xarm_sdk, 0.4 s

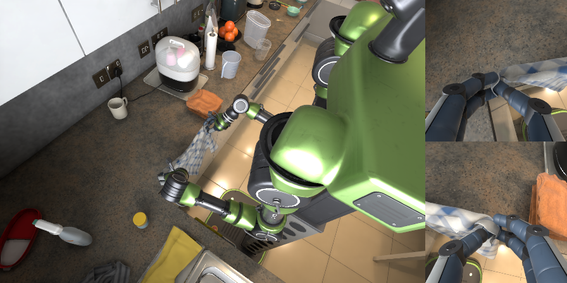R 437 -114 1023, 65 0 -76, 31 -91 27, 0, tips 0 -6 144, 12 4 146, -12 2 147. L 437 226 1024, 64 0 -76, -31 -91 -26, 0, tips 0 4 145, 12 -6 147, -12 -3 146. Base. Camera 124 467 1903, 23 -49 -84, -84 -53 9
right.set_servo_cartesian([437.2, -114.3, 1023.4, 160.8, -36.3, 30.1])
right.set_gripper_position(0)
right.move_thumb(0.0, -5.8, 144.4)
right.move_index(11.5, 4.3, 146.1)
right.move_middle(-11.5, 1.7, 146.8)
left.set_servo_cartesian([437.4, 226.1, 1023.7, -161.2, -36.1, -30.3])
left.set_gripper_position(0)
left.move_thumb(0.0, 4.4, 144.7)
left.move_index(11.5, -6.0, 147.2)
left.move_middle(-11.5, -3.5, 145.6)
base.move(0.0, 0.0, 0.0)

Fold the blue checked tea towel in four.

right.set_servo_cartesian([442.0, -114.2, 1021.6, 160.9, -36.2, 30.1])
right.set_gripper_position(2)
right.move_thumb(0.0, 21.2, 127.4)
right.move_index(11.5, -17.4, 133.6)
right.move_middle(-11.5, -21.8, 132.9)
left.set_servo_cartesian([442.0, 226.2, 1021.8, -161.2, -36.0, -30.3])
left.move_thumb(0.0, -23.5, 126.3)
left.move_index(11.5, 18.1, 134.0)
left.move_middle(-11.5, 16.9, 133.9)
base.move(0.6, 0.1, 0.0)
